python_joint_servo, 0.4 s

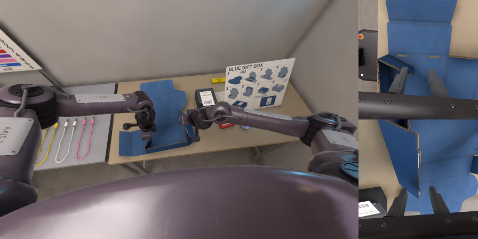R joints 43 48 -78 110 -31 -47 109, 480 -88 143, 52 22 -83, -13 98 18, 42. L joints 77 21 -116 86 -66 -15 68, 435 125 79, 2 14 -99, 100 2 2, 40. Torso joints 932. Base. Camera 121 -10 776, 49 -6 -87, -13 -99 0
right.servo_j([0.748, 0.830, -1.357, 1.915, -0.543, -0.815, 1.898])
right.gripper.move(0.042)
left.servo_j([1.341, 0.372, -2.022, 1.506, -1.148, -0.261, 1.181])
left.gripper.move(0.040)
torso.move(0.932)
base.move(0.000, 0.000, 0.000)

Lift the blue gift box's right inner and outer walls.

right.servo_j([0.937, 0.708, -1.320, 1.787, -0.998, -0.695, 1.716])
right.gripper.move(0.002)
left.servo_j([1.320, 0.383, -2.020, 1.487, -1.131, -0.268, 1.203])
